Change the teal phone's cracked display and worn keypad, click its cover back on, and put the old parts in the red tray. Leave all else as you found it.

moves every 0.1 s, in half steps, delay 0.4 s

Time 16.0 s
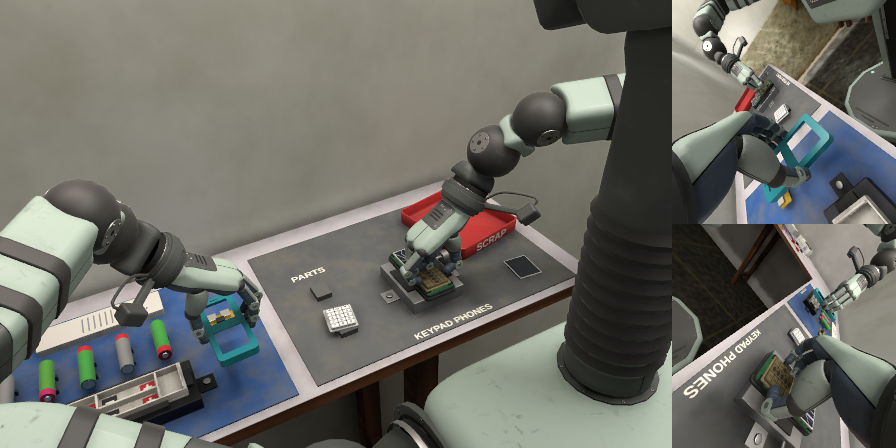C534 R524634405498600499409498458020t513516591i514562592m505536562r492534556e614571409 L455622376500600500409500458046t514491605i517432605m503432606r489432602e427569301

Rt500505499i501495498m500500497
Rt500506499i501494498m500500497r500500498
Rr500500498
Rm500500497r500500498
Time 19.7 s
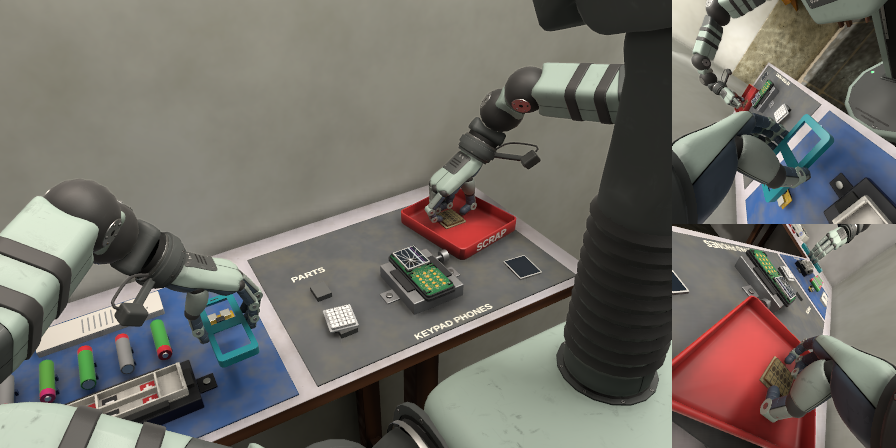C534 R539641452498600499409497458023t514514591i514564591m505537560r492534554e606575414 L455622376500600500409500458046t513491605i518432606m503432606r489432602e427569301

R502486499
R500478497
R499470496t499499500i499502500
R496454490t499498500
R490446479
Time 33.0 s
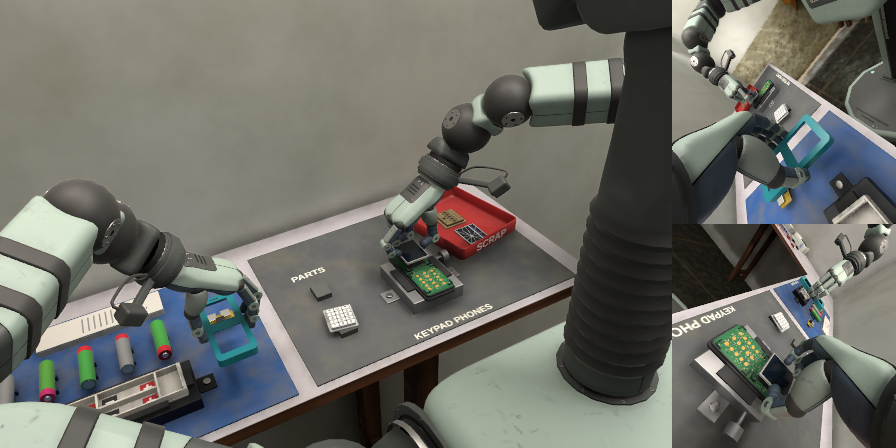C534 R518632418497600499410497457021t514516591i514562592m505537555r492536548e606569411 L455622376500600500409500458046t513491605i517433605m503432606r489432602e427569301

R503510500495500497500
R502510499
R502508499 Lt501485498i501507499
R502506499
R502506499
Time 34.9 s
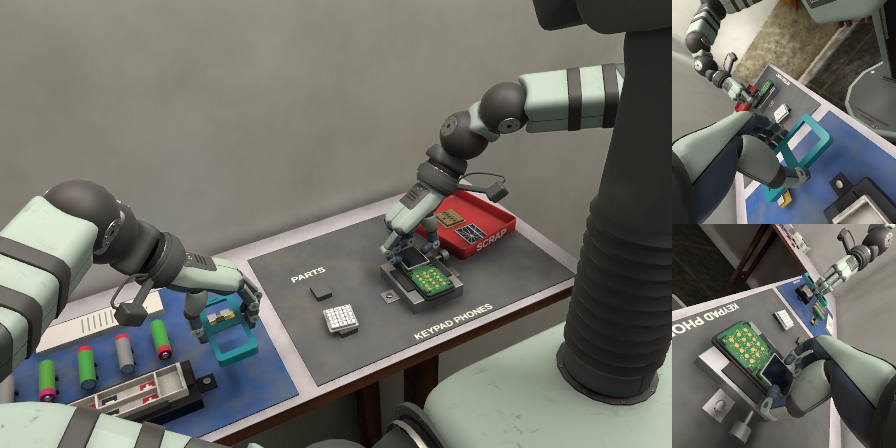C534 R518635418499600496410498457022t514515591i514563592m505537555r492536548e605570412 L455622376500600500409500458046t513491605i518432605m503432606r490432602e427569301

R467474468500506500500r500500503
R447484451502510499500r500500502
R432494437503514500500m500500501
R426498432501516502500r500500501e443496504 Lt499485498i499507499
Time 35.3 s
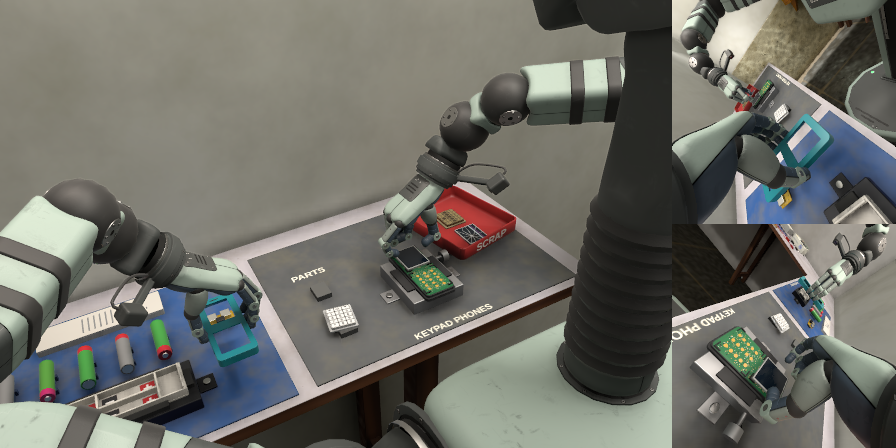C534 R518630417499600497410497457025t513513591i514565592m505537559r492534552e605568411 L455622376500600500409500458046t513491605i518432605m503432606r490432602e427569301

R427500434500516503500
R435504440501514502500
R444510448501512502500
R462520462501510502500
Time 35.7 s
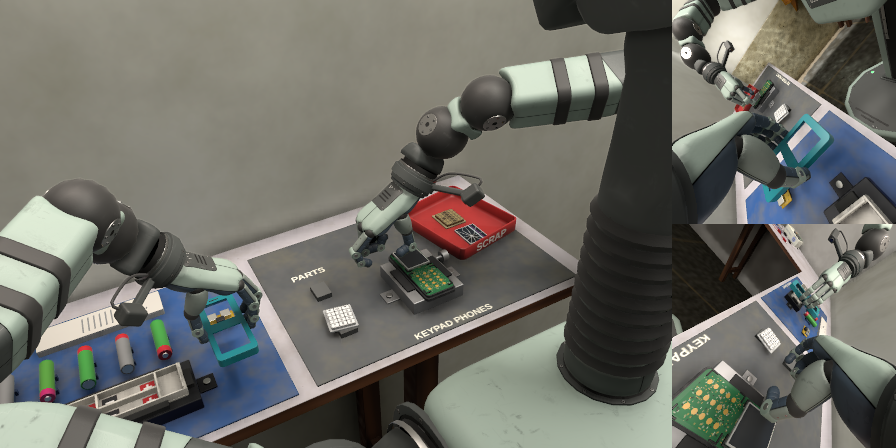C534 R506628407499600498407498464024t513514591i514565592m505537562r492534555e598565411 L455622376500600500409500458046t513491605i518432605m503432606r490432602e427569301

R476530476
R491528489
R500520497
R504510499
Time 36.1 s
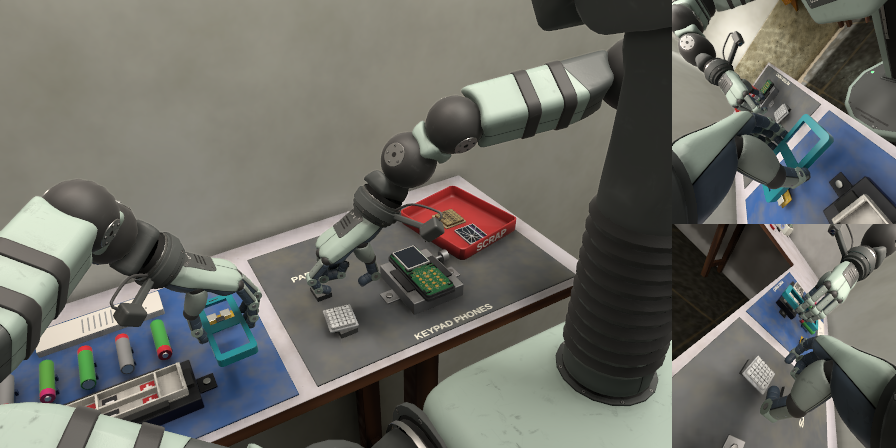C534 R492629395498600499404498474024t513514591i514565592m505537562r492534555e585564410 L455622376500600500409500458046t513491604i517432605m503432606r489432602e427569301

hold
R502500499
hold
hold
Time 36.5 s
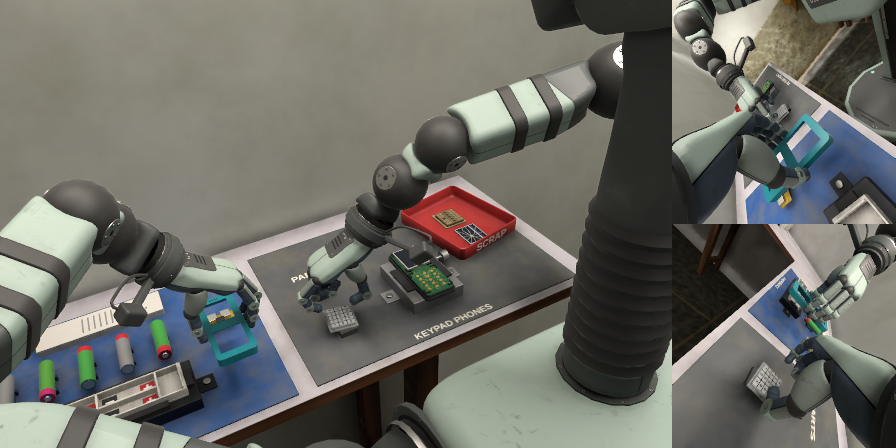C534 R490635393498600499403498475024t513514591i514565592m505537562r492534555e580565411 L455622376500600500409500458046t513491604i517432605m503432606r489432602e427569301

hold
R506510500
R507522499
R506524500
R503516500
R502510499501500502500
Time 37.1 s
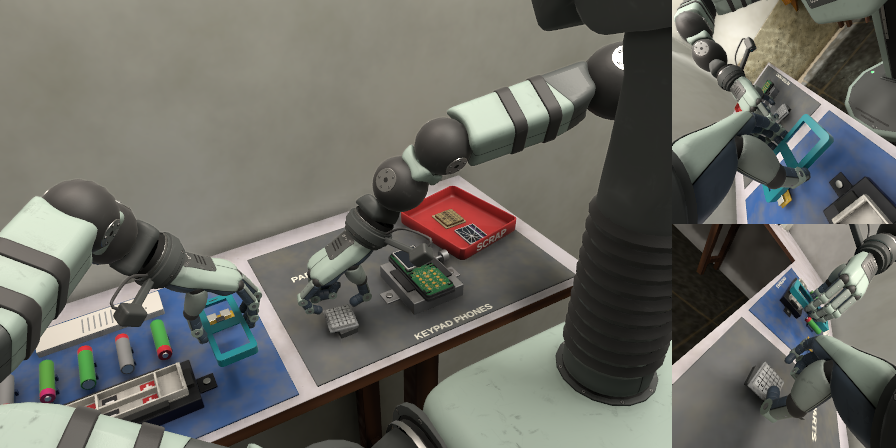C534 R490635393498600499403498475024t513514591i514565592m505537562r492534555e580566411 L455622376500600500409500458046t513491604i517432605m503432606r489432602e427569301

R502506499
hold
hold
Rt500501500i500498500
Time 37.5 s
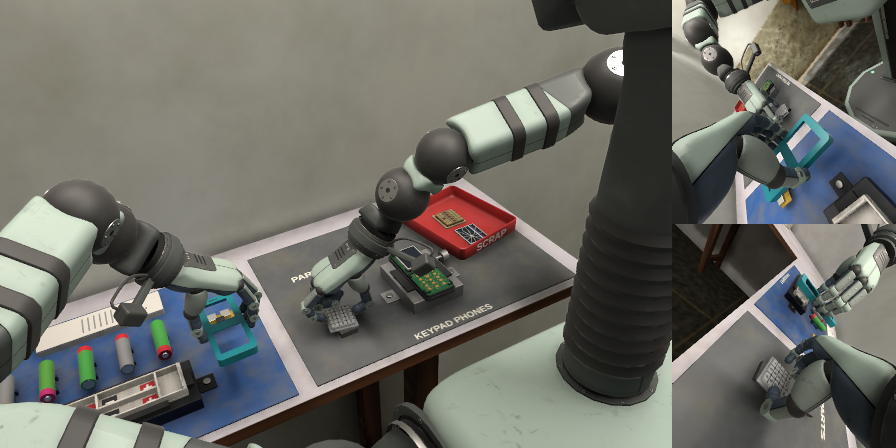C534 R490639393498600499403498475024t513514591i514565592m505537562r492534555e580568412 L455622376500600500409500458046t513491604i517432605m503432606r489432602e427569301

Rt500505500i500494500
Rt501508500i501491500
Rt500501500i500495499
Rt500498500i500499499
Rt500501499i501497498m500500499r500500499
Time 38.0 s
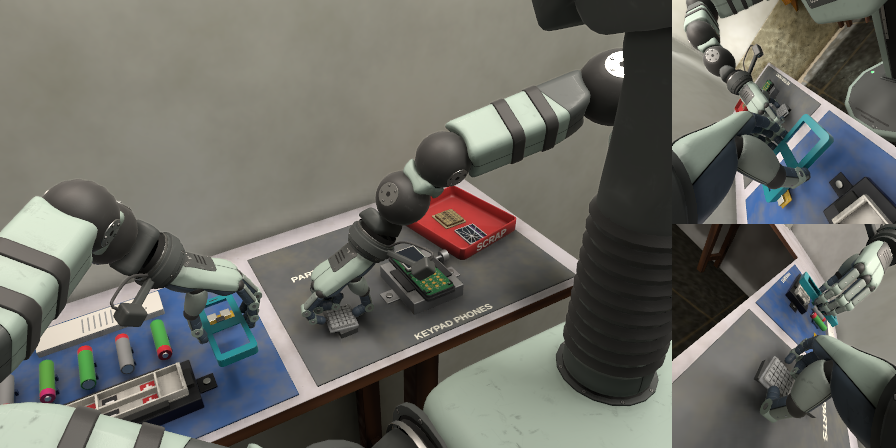C534 R490640393497600500403497475024t514514591i514565592m505537562r492534555e580568412 L455622376500600500409500458046t513491604i517432605m503432606r489432602e427569301

Rt500503499m500500497r500500497
Rt500505499i500496499
Ri500495499m500500497
Rt500505499i500494499m500500497r500500498
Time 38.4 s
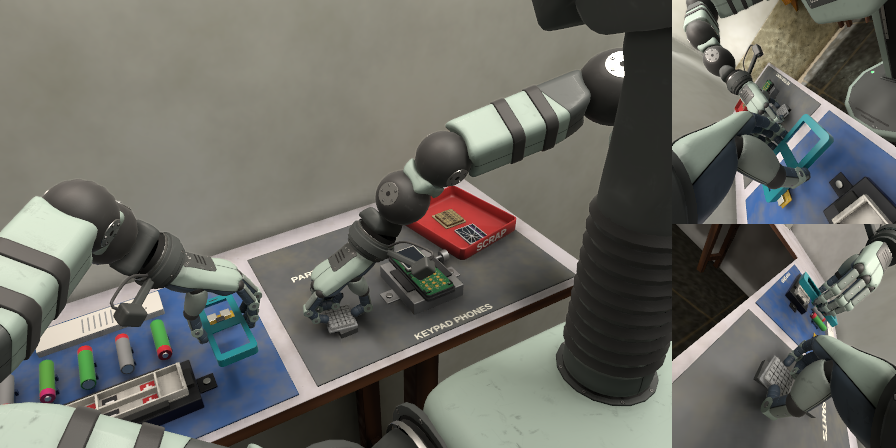C534 R490640393497600500403497475020t514515591i514560591m505537562r492534555e580568412 L455622376500600500409500458046t513491604i517432605m503432606r489432602e427569301

Ri501493498r500500498
Rm500500497r500500498
R502494499
R503488497m500500498r500500498
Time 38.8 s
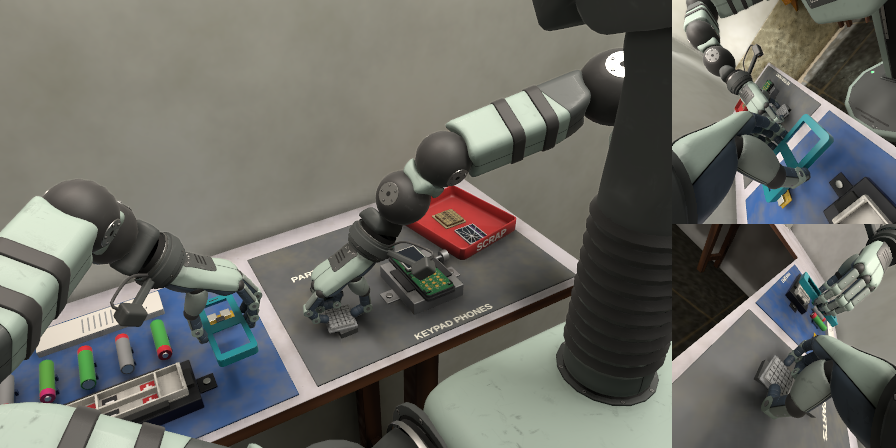C534 R490640393497600499403497475019t514517591i514560592m505537559r492534553e580568412 L455622376500600500409500458046t513491604i517432605m503432606r489432602e427569301

R503478497t500506498m500500498
R504468499e507492496
R511456504500498500500m500501498r500501498e517488496
R523450509500496500500
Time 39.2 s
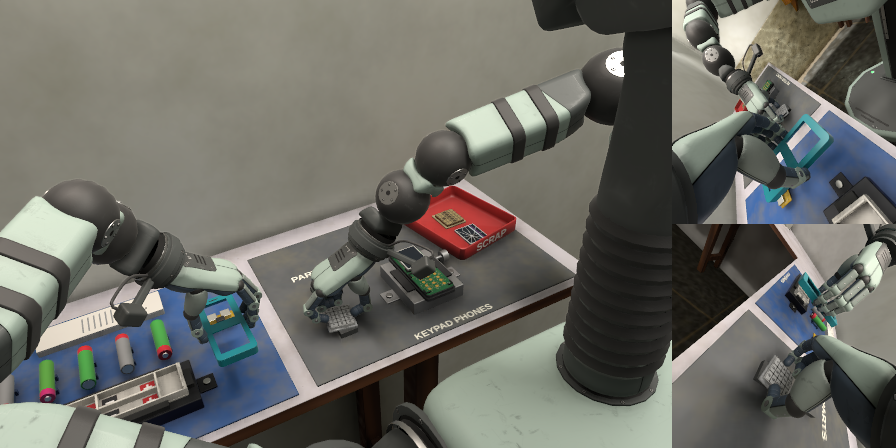C534 R490639393498600499403498475019t514517591i514560592m505537556r492534550e580568412 L455622376500600500409500458046t513491604i517432605m503432606r489432602e427569301

R551458516500492500500
R579474524500488500500
R593488531500486500500r500501499
R593496531500486500500
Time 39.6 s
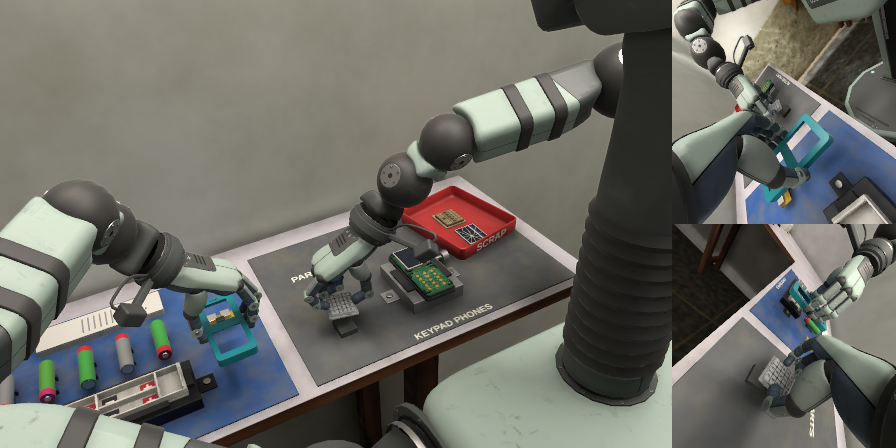C534 R492632394498600499403498474019t514517591i514560592m505537553r492534548e582566411 L455622376500600500409500458046t513491604i517432605m503432606r489432602e427569301

R585502527500488500500
R573502524500490500500e565520496
R560506520e550520497
R547512515500496497500e537516497
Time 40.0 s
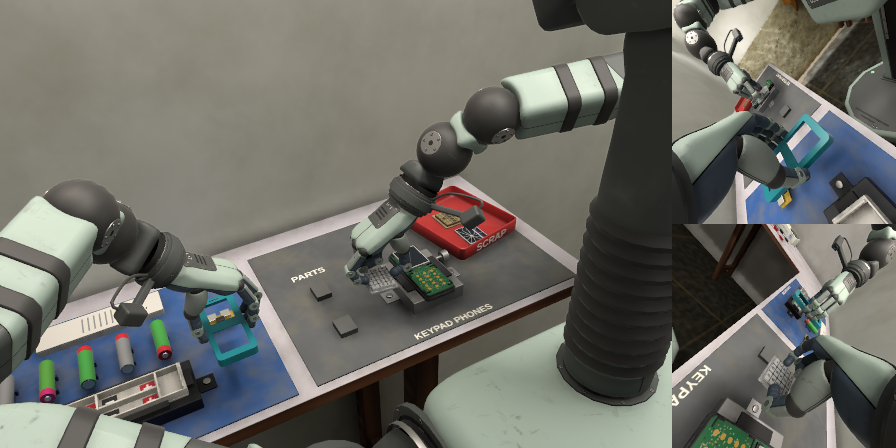C534 R508628399497600499406497466019t514517591i514560592m505538553r492535547e597564410 L455622376500600500409500458046t513491604i517432605m503432606r489432602e427569301

R528514508e517510498
R511512504
R503508500
R502504499
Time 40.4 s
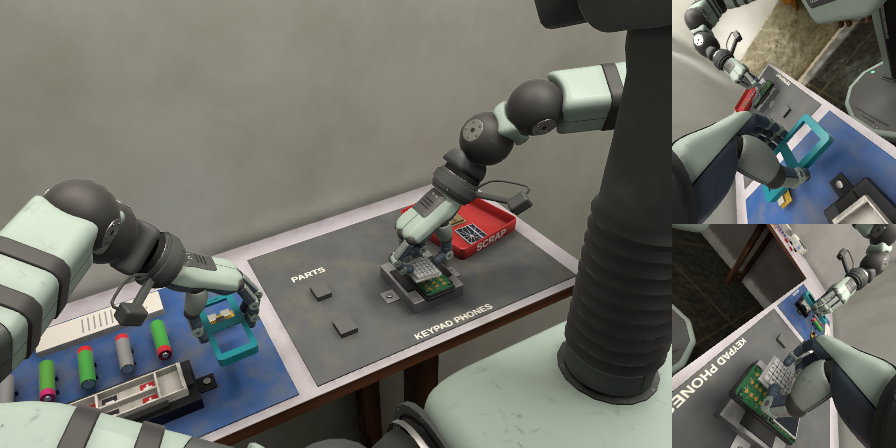C534 R522629404497600499408497460019t514517591i514560592m505538553r492536547e612568409 L455622376500600500409500458046t513491604i517432605m503432606r489432602e427569301

hold
hold
hold
R500504497499498496500
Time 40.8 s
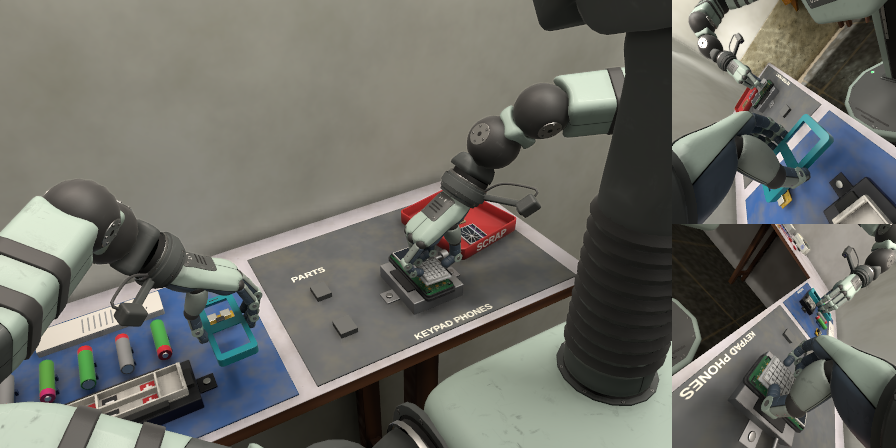C534 R524631405498600499409498460019t514517591i514560592m505538553r492536547e614569409 L455622376500600500409500458046t513491604i517432605m503432606r489432602e427569301

R499508498496496493500
R500510500
R502510499
R503508497
R502504499
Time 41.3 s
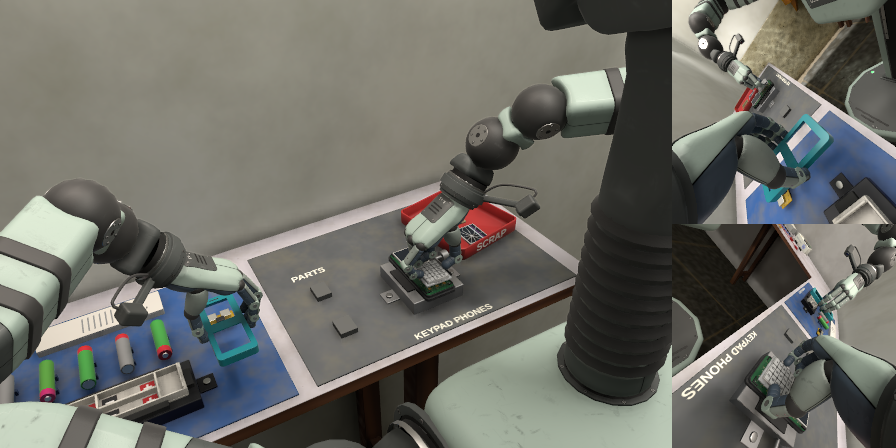C534 R524632405500600498409500459019t514517591i514560592m505538553r492536547e614569409 L455622376500600500409500458046t513491604i517432605m503432606r489432602e427569301

R502502499 Lt498485498m500506498
R502502499
hold
hold
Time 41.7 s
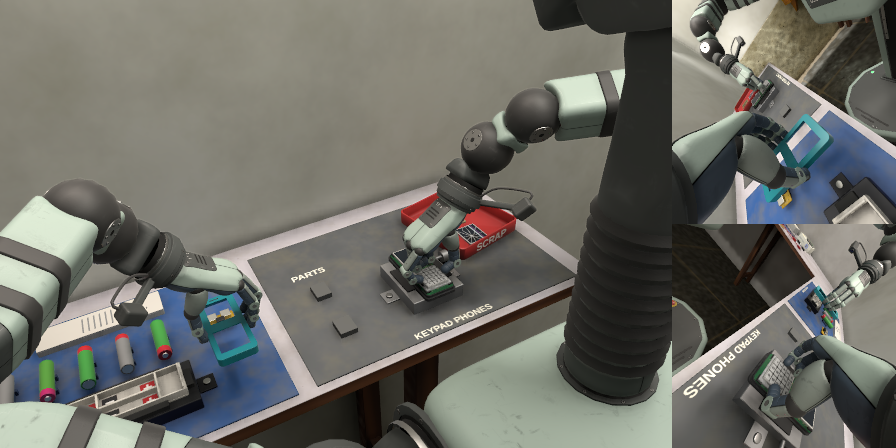C534 R524634405502600497409500458019t514517591i514560592m505538553r492536547e612570410 L455622376500600500409500458046t513491604i517432605m503432606r489432602e427569301

hold
Rt500503499i501497499
R502498499t500500501i500499500 L503500500t501485499
Rt500499500i500501500 L515498505
R502496499 L530498514
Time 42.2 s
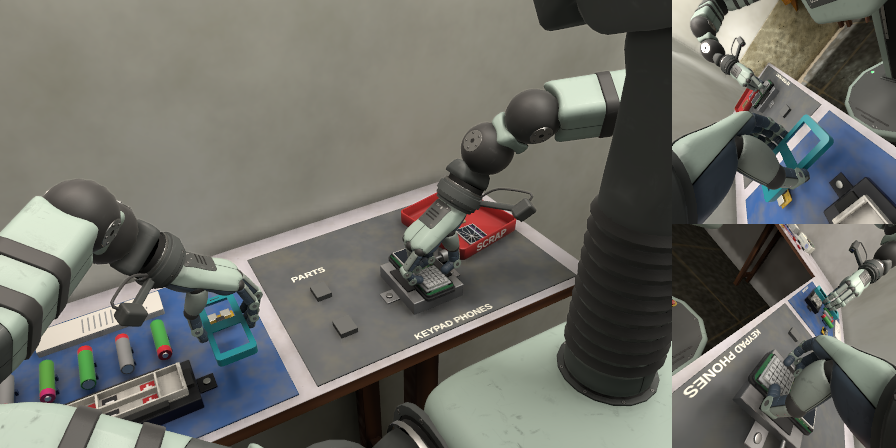C534 R524634405502600497409500458019t514517591i514560592m505538553r492536547e612570410 L455622376500600500409500458046t512491604i517433605m503432605r489432602e427569301

R502494499t500498500i500502500 L552498524
R502490499500500500500t499497500i499504500m500499503r500499502 L570498535
R502480499t500498500m500500505r500498505 L585498543500502500500
R503470500t500500499i500502499m500500505r500498506 L593498546
R511452504t500498499i500503499m500500505r500499505 L596498547
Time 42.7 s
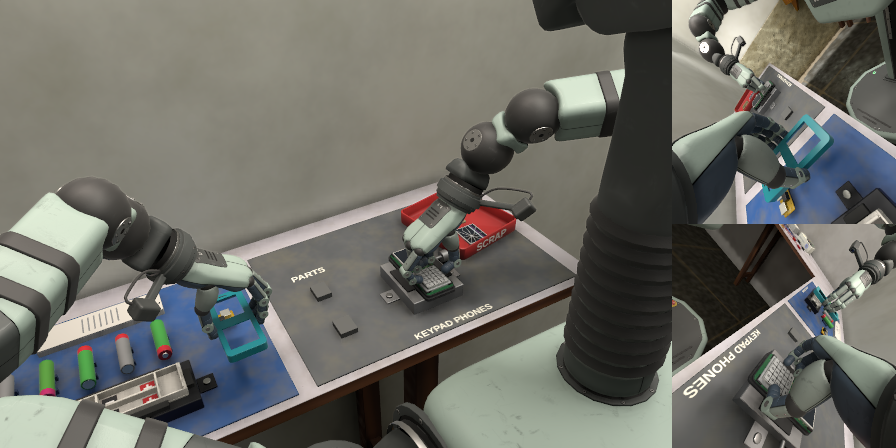C534 R524634405502600497409501458020t514516591i514561592m505538553r492536547e612570410 L459622379500600500409500458046t512491605i517433605m503433605r489432602e427568302

R522442510t499494500i499506500m500499504r500500504 L596498547e527488574
R549446526t499491505i499510505m500499504r500500503 L596496547e533490578
R576462542t499489509i499510509 L596496547502502499500e540490577
R591476553t500491509i500509509 L594498548e547488576
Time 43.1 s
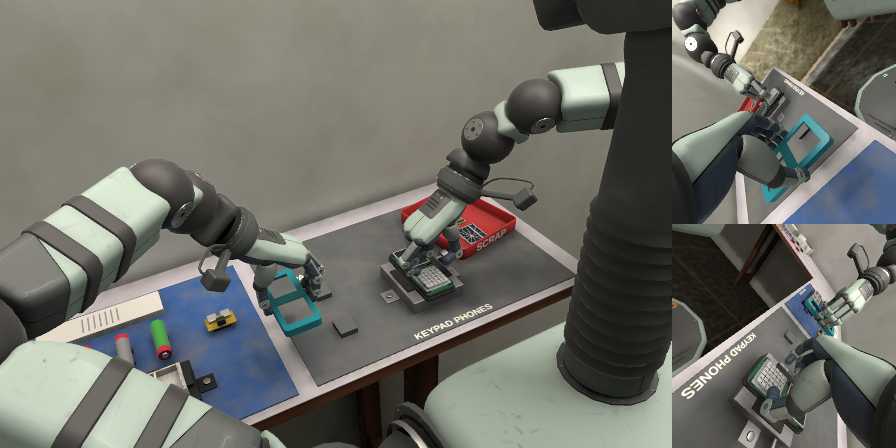C534 R524629405502600497409501458024t513514591i513564591m505537558r492534552e612568409 L477622388499600500409499458046t512491605i517433605m503433605r489432602e431564313

R594484554 L593498546e551490575
R589486550 L588498543e555494569
R579488545 L578502538e554500562
R565490539 L567510532e547506554
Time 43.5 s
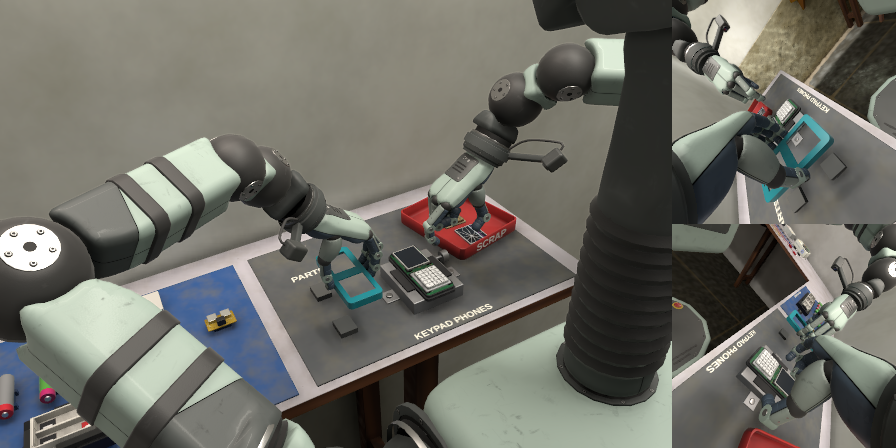C534 R536619412502600497409500458039t512504597i512575598m505536562r492534555e620566404 L497622398500600500409500459046t512491605i517433605m503433605r489432602e438561329

R550492528 L552520524
R534494518 L532528515
R520494511 L514532507
R510496505 L503528500
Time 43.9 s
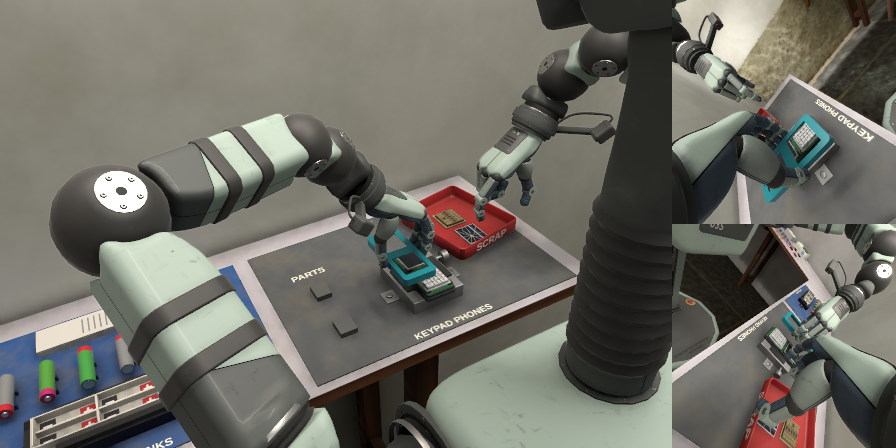C534 R554617423501600497409500458044t513500601i513579602m505536562r492534555e630568399 L515622408499600500409499459046t512491605i517433605m503433605r489432602e449560344

L500520497
R500498497502500499500
L500502497
hold
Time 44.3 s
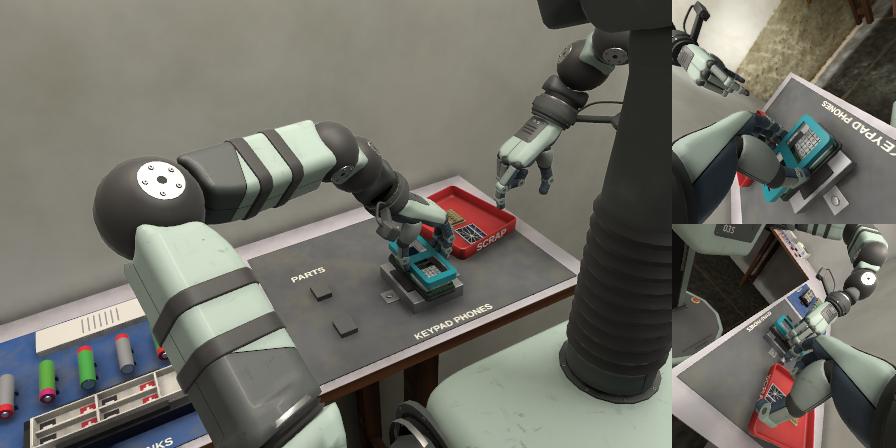C534 R561616427502600497409500458044t513500601i513578602m505536562r492534555e631567397 L521628411500600500409500459046t512491605i517433605m503433605r489432602e454562351

R497500497
hold
hold
hold
hold
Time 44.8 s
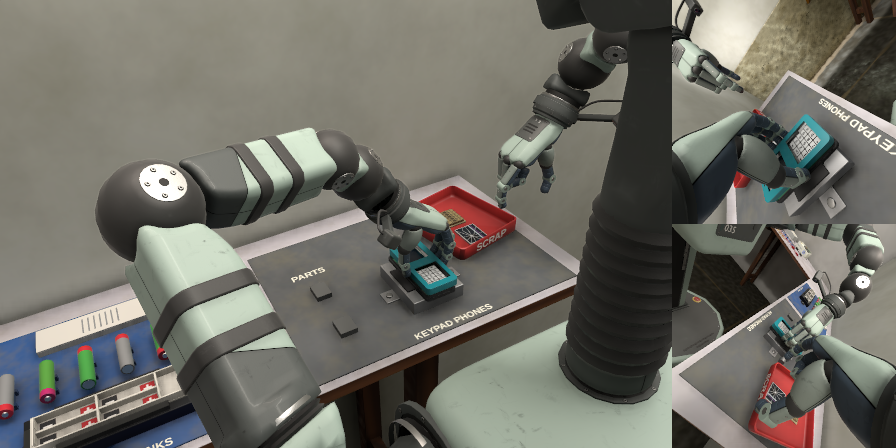C534 R561616427502600497409501458044t513500601i513578602m505536562r492534555e631566397 L522630411500600500409500459046t512491605i517433605m503433605r489432602e454563351

L497498497
R497498497 L495498497
hold
Lt502485498i500507500
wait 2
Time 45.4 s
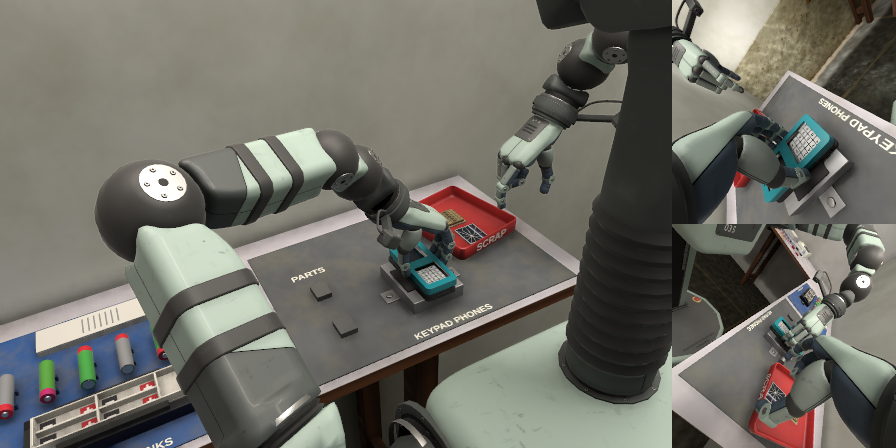C534 R561616427502600497409501458044t513500601i513578602m505536562r492534555e631566397 L521630411500600500409500459046t512491605i517433605m503433605r489432602e454563351

L500502497500500503500
L500504497t499485498
L500504497
L500504497500498500500
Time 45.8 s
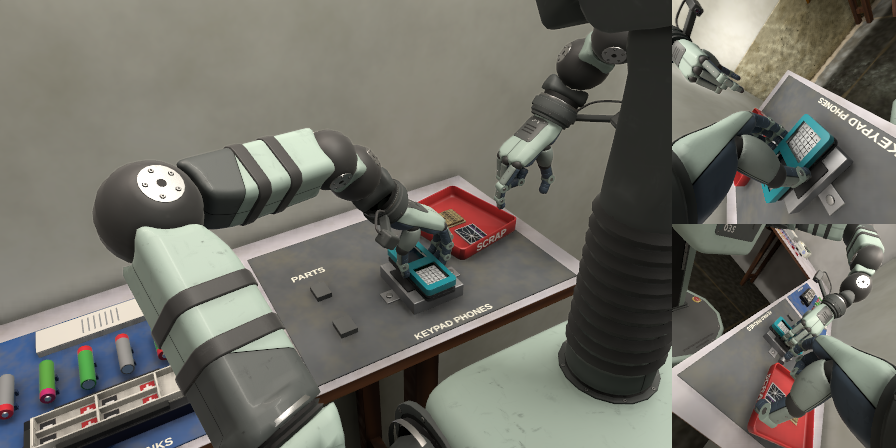C534 R561616427502600497409501458044t513500601i513578602m505536562r492534555e631566397 L521630411500600500409500459046t514491605i517432605m503433605r490432602e454563351

L500504497
hold
hold
hold
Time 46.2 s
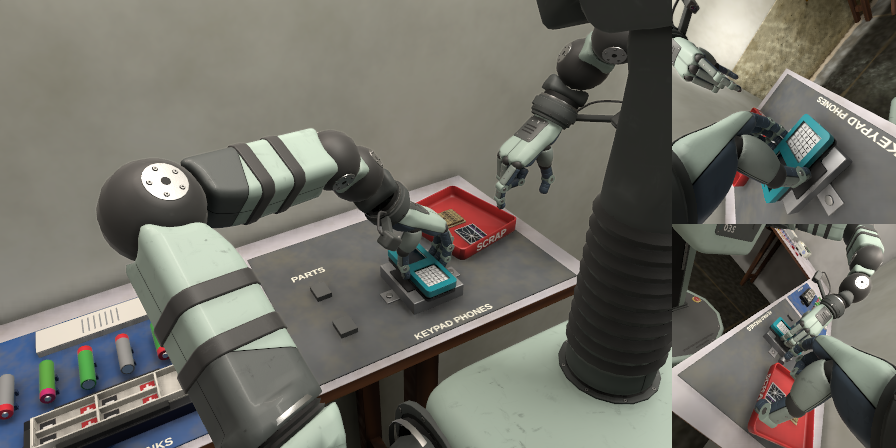C534 R561616427502600497409501458044t513500601i513578602m505536562r492534555e631566397 L521631411498600500409498459046t514491605i517432606m503433605r490433602e455563352

hold
L499498498500504500500
L497496500500506500500
hold
L499502498t498485498m501505499
hold
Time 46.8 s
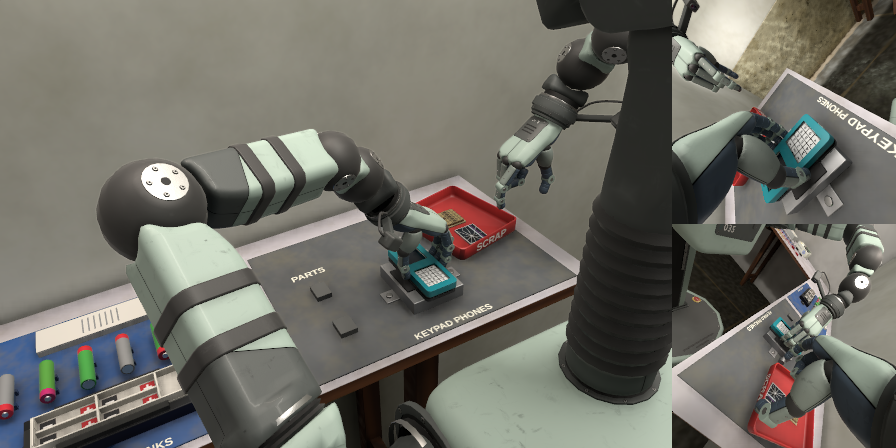C534 R561616427502600497409501458044t513500601i513578602m505536562r492534555e631566397 L521631411498600500409498458046t513491605i517433606m503433605r490433602e455563352

L500504497
hold
hold
hold
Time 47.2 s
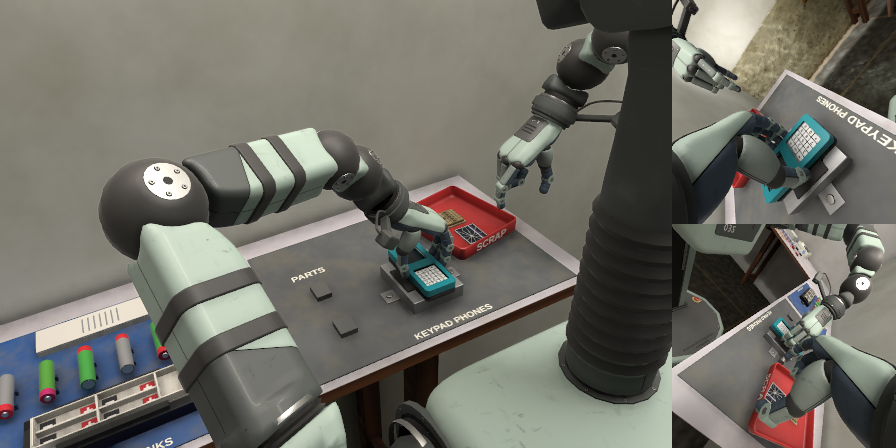C534 R561616427502600497409501458044t513500601i513578602m505536562r492534555e631566397 L521631411498600500408498461046t513491605i517432606m503433605r490433602e455563352

L499500498t500476496i500512498m500508499r500503499
L499502498t501464490i500519496m500511498r500505499
L499506498t502463489i500520496m500512498
L499510498t502462489m500512497
L500514497
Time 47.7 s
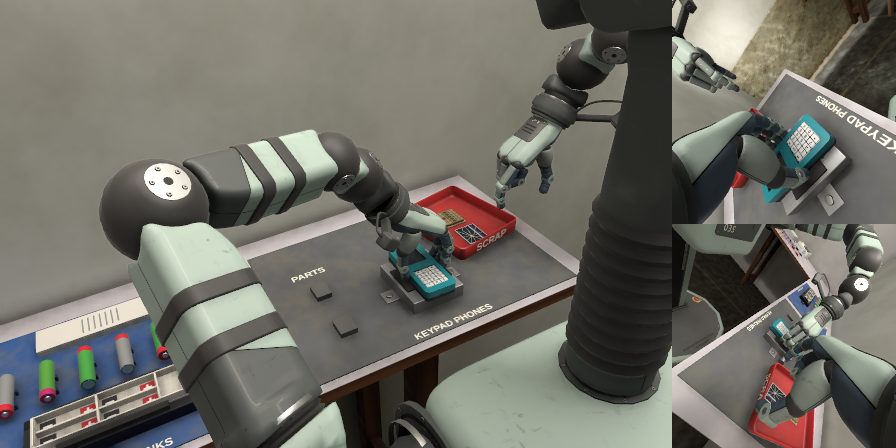C534 R561616427502600497409501458044t513500601i513578602m505536562r492534555e631566397 L521632411498600500408498461046t513491604i517433606m504433605r490432602e455563352

L499518496t501463489
L497520497
L497520497
L497520497t503463489i499520496
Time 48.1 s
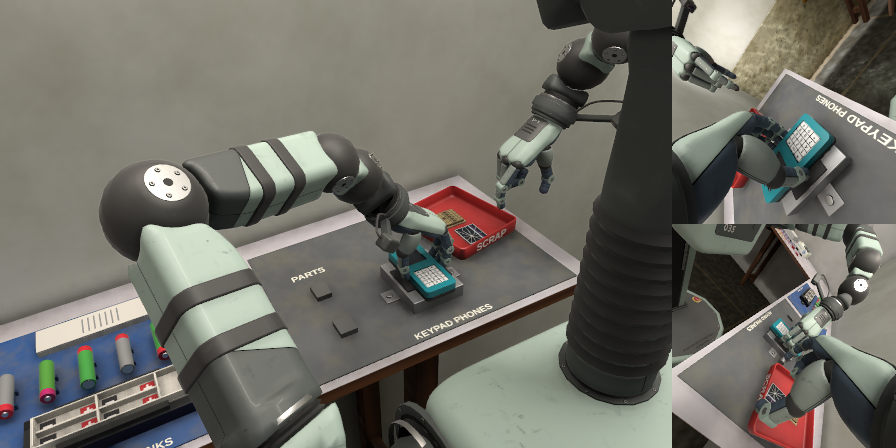C534 R561616427502600498409501458044t513500601i513578602m505536562r492534555e631566397 L521632411499600500408499461044t513490605i518433605m503433605r489433602e455564352

hold
hold
L497526497
L497530497
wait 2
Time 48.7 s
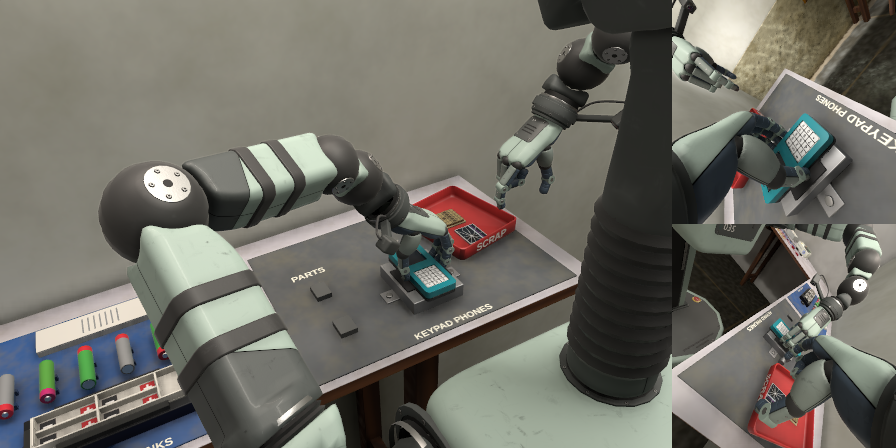C534 R561616427502600498409501458044t513500601i513578602m505536562r492534555e631566397 L521632411499600501408499461044t513490604i517434605m503434605r489434601e455564352

L497522497t501471494i500515498m500508499
L497514497t500490500i500505500m500503500r500501500
L497510497t500501500i500499500m500499500r500499500
L497506497
L496502495i500499500m500499500r500499500
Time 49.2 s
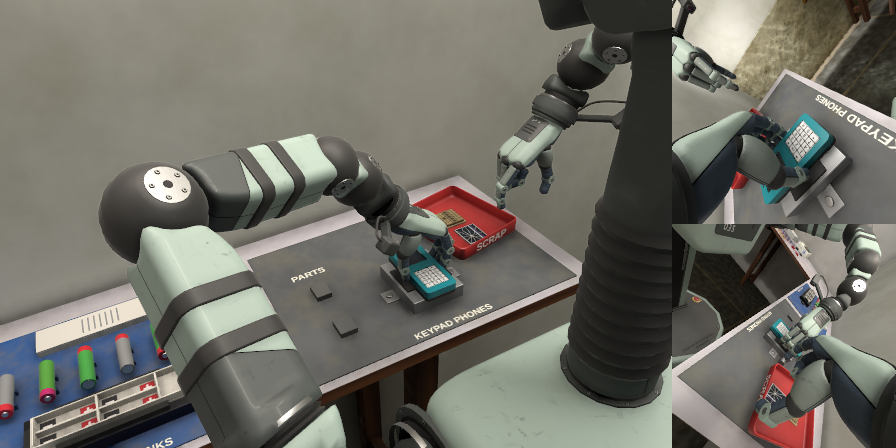C534 R561616427502600498409501458044t513500601i513578602m505536562r492534555e631566397 L521633411499600501408500461044t514491604i517434605m503434604r489434601e455564353

Lt500499500i500499500m500499500r500498500
L497498497t500502500i500497500m500497500r500497500
L497496497t500506500i500493500m500493500r500493500
L496488498500496497500t499505500i500492500m500492501r500494501
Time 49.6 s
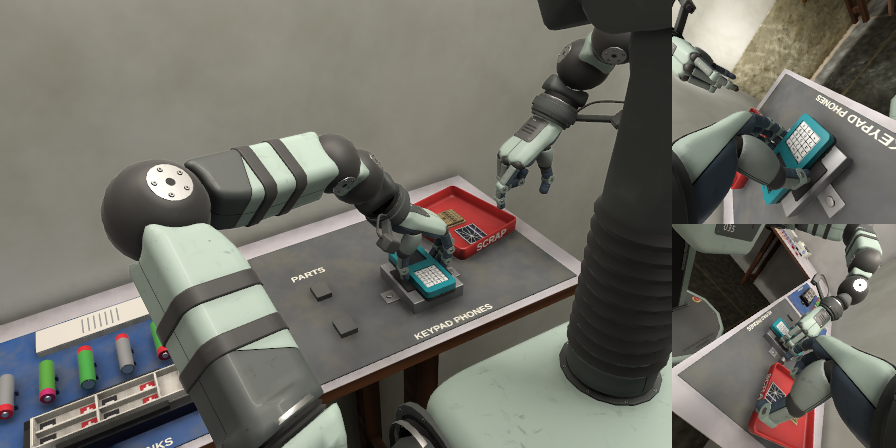C534 R561616427502600497409501458044t513500601i513578602m505536562r492534555e631566397 L521632412499600500408499461048t514493604i517433605m503433604r489433601e455564352

L494478500500494497500t499502500i500496500m500495501
L496474501t499499500m500499500
L497478500r500499500
L500488497
